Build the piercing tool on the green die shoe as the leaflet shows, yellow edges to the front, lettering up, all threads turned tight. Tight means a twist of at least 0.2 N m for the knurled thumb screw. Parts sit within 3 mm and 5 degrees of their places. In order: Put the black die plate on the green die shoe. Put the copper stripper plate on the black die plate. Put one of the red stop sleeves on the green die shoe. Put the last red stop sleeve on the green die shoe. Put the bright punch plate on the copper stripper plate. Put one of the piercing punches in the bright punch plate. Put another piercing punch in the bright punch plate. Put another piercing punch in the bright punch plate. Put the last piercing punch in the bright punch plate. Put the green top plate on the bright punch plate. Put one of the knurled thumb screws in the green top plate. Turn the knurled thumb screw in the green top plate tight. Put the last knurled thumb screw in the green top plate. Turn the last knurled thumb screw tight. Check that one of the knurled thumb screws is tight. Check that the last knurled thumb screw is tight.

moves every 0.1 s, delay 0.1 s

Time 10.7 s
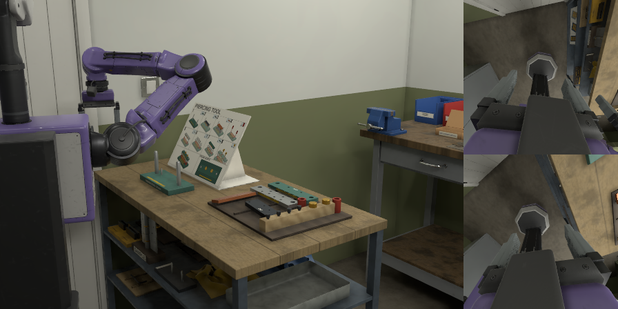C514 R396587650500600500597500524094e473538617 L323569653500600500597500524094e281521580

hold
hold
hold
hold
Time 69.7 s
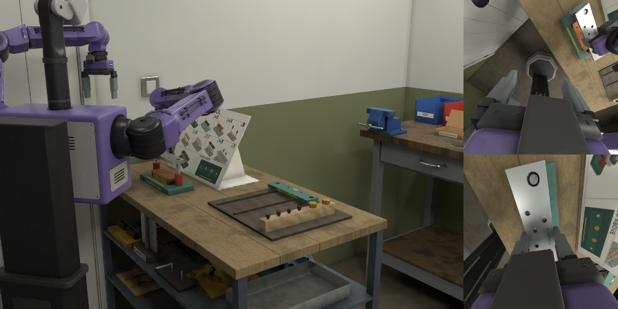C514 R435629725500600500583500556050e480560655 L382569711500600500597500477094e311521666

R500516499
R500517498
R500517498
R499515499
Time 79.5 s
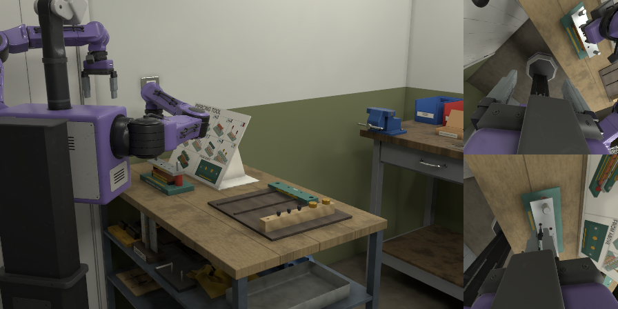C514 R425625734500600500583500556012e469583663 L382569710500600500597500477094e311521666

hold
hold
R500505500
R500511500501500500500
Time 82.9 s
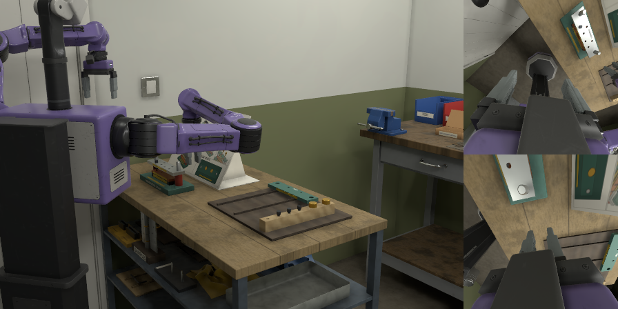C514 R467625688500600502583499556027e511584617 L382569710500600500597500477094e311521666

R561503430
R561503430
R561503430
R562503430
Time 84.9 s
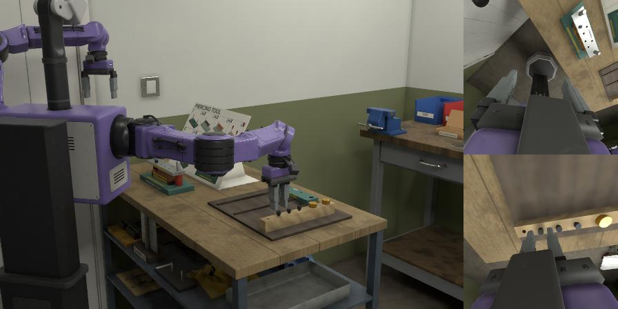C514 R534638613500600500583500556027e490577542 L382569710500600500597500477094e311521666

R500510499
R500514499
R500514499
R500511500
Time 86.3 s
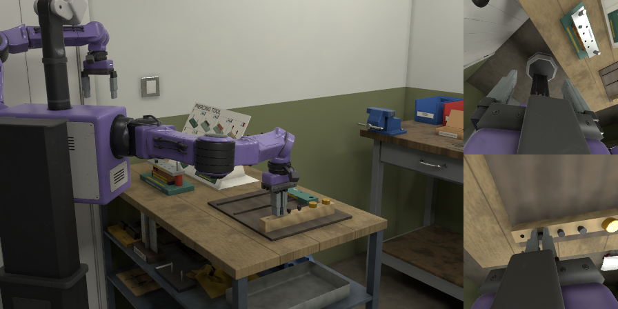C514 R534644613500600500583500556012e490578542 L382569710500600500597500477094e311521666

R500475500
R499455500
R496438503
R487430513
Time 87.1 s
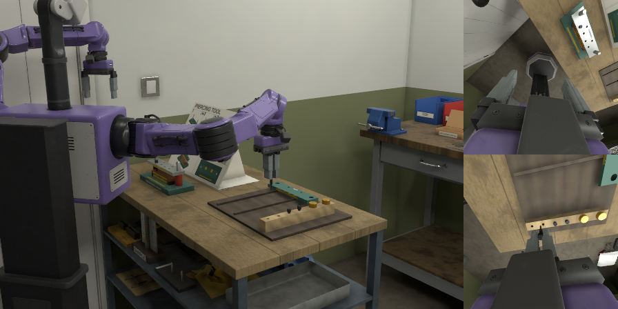C514 R529617619501600501583499555012e491569544 L382569710500600500597500477094e311521666

R442493564
R440498565
R440500566e538512559
R439501566e539526569
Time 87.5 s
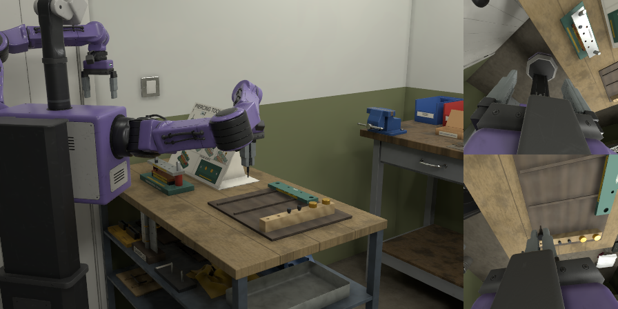C514 R510612641501600500583500556012e500566556 L382569710500600500597500477094e311521666

R439501566e537536580
R440501566e529538588
R440500566e520533593
R440499566e509526596
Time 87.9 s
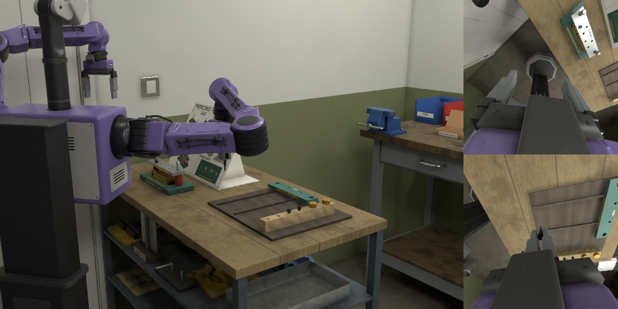C514 R494613659500600500583500556012e512575579 L382569710500600500597500477094e311521666

R439499566
R439499566
R440499565
R440500565e471505585
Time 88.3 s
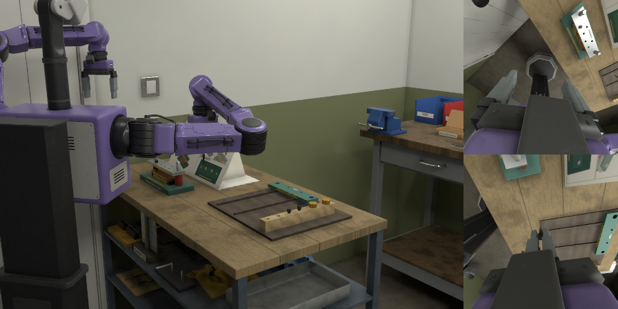C514 R473613682500600499583500556012e513582609 L382569710500600500597500477094e311521666

R440500565e464505580
R440500565e456503577
R440500565e451501570
R440500565e444498566
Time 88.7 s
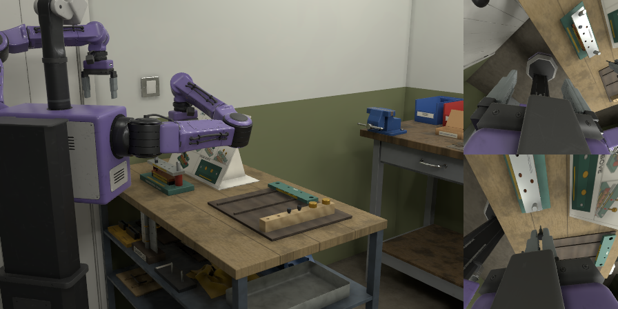C514 R454612702500600499583500556012e503583635 L382569710500600500597500477094e311520666

R442503564e440499559
R448513557e442507548
R457526547e449515536
R472533531e465522521
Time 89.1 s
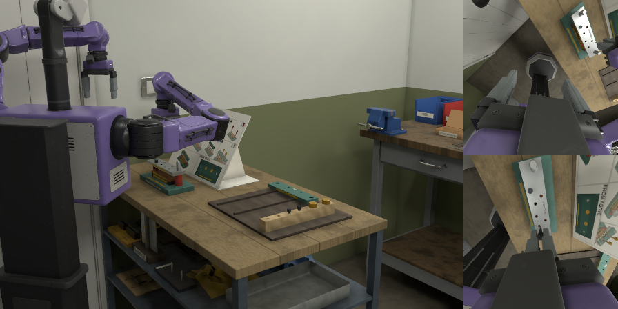C514 R436614721501600499583500556012e485583654 L382569710500600500597500477094e311521666

R485535517e481523509
R495526507501500501500e492520502
Re499510499
hold
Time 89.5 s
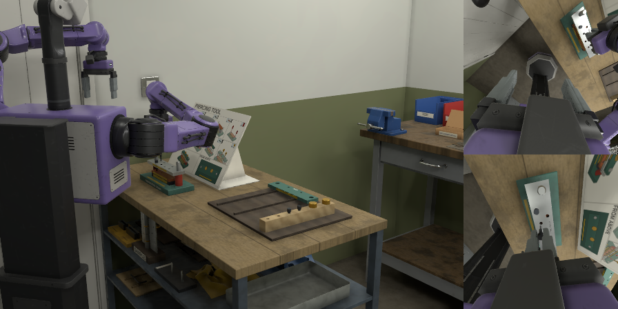C514 R431623727500600500583500556012e476589659 L382569710500600500597500477094e311521666

R501503500
hold
hold
hold
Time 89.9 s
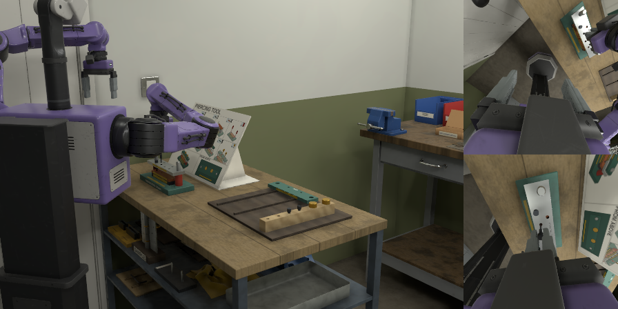C514 R431625727500600500583500556012e476590659 L382569710500600500597500477094e311521666

hold
R500505500
R500511500501500499500
R500516500
R500518500e500514497
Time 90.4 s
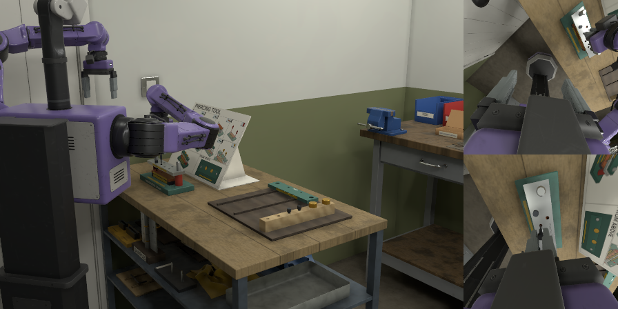C514 R431626727500600500583500556012e476591659 L382569710500600500597500477094e311521666

R500519500
R500519500
R500518500
R500517500
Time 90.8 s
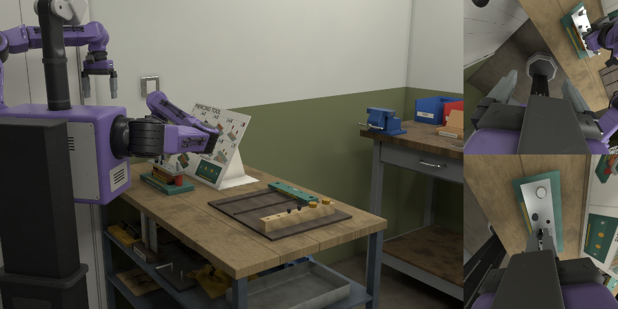C514 R431632727501600501583499556012e476594658 L382569710500600500597500477094e311521666

R500513500
hold
hold
hold
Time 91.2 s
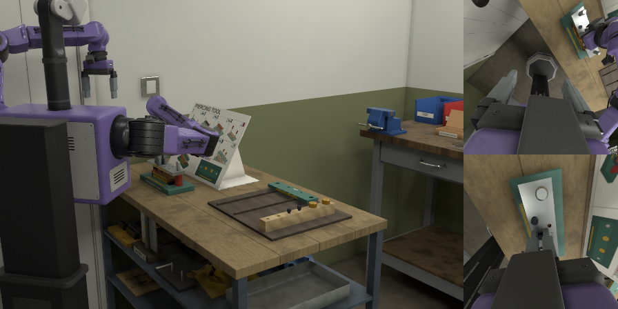C514 R431636727501600501583499556012e476597658 L382569710500600500597500477094e311521666

hold
hold
R500500500500500500515
hold
hold
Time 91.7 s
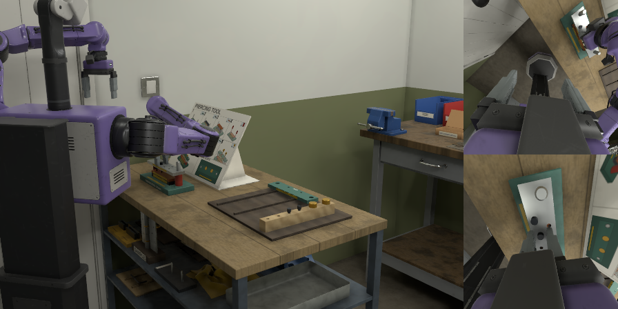C514 R431636727501600501583499556027e476597658 L382569710500600500597500477094e311521666

hold
R500499499
R500489499e500496501
R502477498e503488501
R509465492e511481498
R519461482e523479490
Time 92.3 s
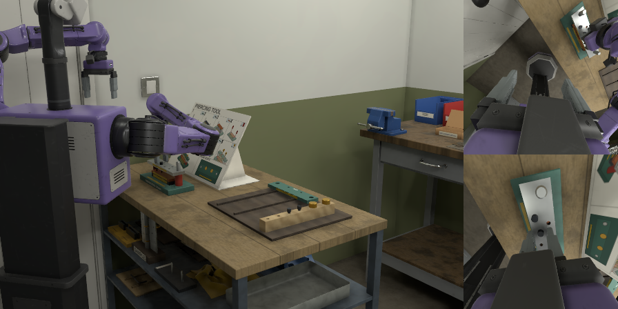C514 R431632727501600501583499556027e476596658 L382569710500600500597500477094e311521666

R534469467e539486476
R548483453e551494461
R558495443e558499447
R562501439e557501438
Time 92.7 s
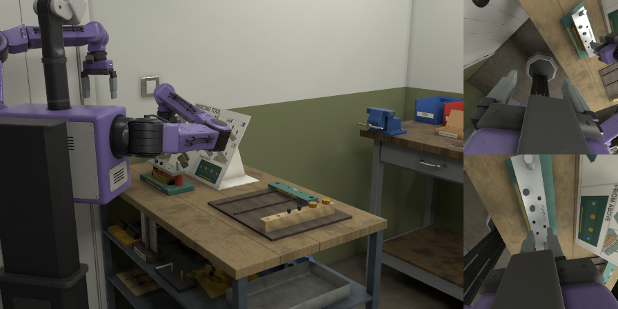C514 R442624717501600502583499556027e486591652 L382569710500600500597500477094e311521666

R563502437e552501432
R563503436498500500500
R564503436
R564503436
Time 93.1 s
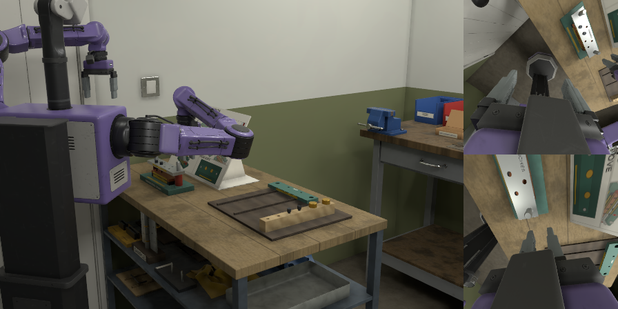C514 R461624698500600502583499556027e503592632 L382569710500600500597500477094e311520666

R564503436
R564503436
R564503436
R564503436
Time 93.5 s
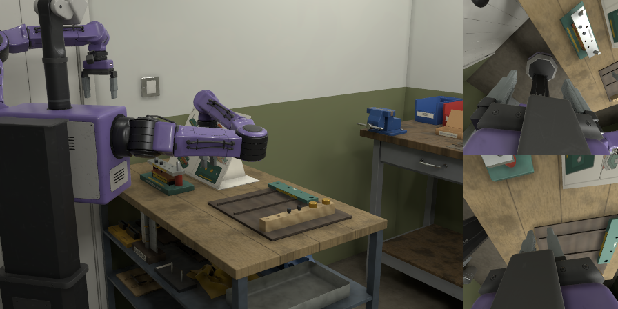C514 R481625679500600501583499556027e513586606 L382569710500600500597500477094e311520666

R564503436
R564503436
R563503436499500500500
R563503437
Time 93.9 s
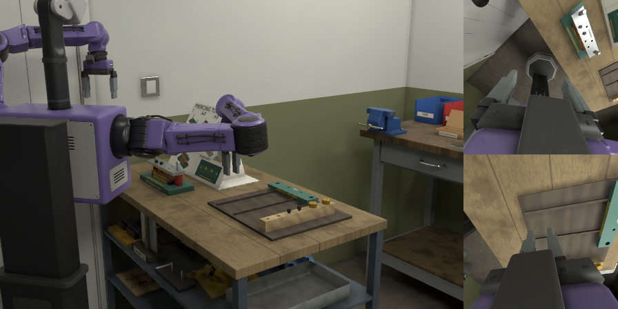C514 R501626659500600501583500556027e512575578 L382569710500600500597500477094e311520666

R563503437
R563503437
R563503437
R562504438
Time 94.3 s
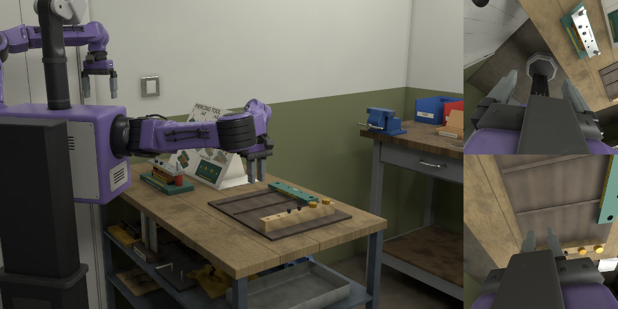C514 R521627640500600501583500556027e503568560 L382569710500600500597500477094e311520666

R558511442
R551520449
R536528463
R522531478
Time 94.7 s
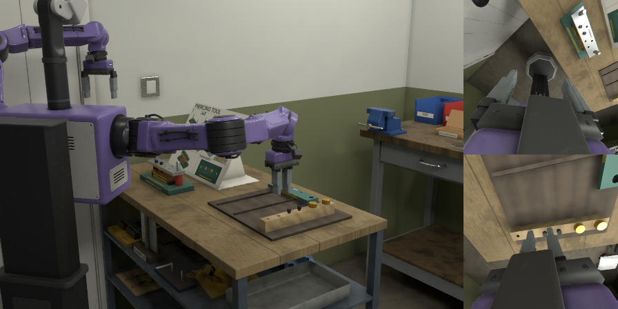C514 R539631622499600501583500556027e497568551 L382569710500600500597500477094e311520666

R510524490
hold
hold
hold
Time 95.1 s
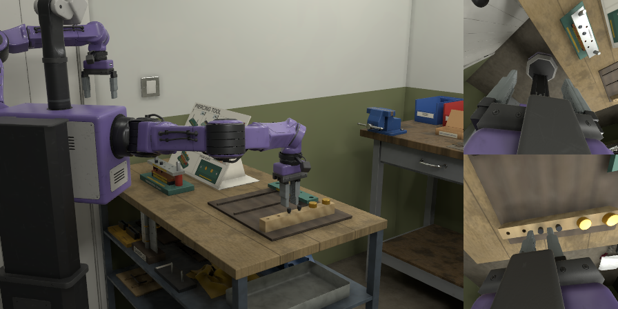C514 R543638619500600500583500556027e497570550 L382569710500600500597500477094e311520666

hold
hold
R500505500
R499510500
R499514500
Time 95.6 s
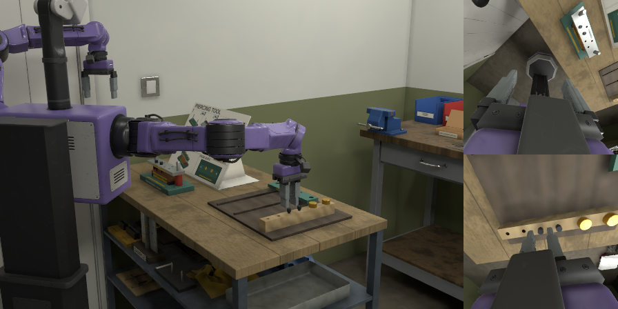C514 R543639619500600500583500556027e497570550 L382569710500600500597500477094e311520666

R499514500
R500511500
hold
hold
